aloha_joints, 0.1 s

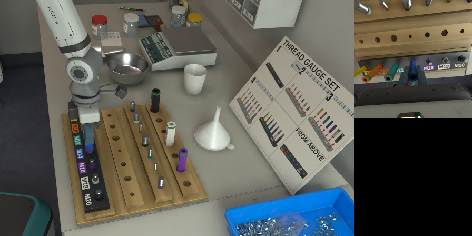R joints 4 35 124 0 21 -26, 484 -32 92, 0 0 -100, 36 -93 0, 19. Torso joints 518. Base. Camera 694 -756 782, 2 77 -63, 99 6 10
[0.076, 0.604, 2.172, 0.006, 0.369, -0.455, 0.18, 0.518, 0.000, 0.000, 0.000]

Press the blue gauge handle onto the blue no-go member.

[0.075, 0.603, 2.174, 0.006, 0.366, -0.454, 0.00, 0.518, 0.000, 0.000, 0.000]
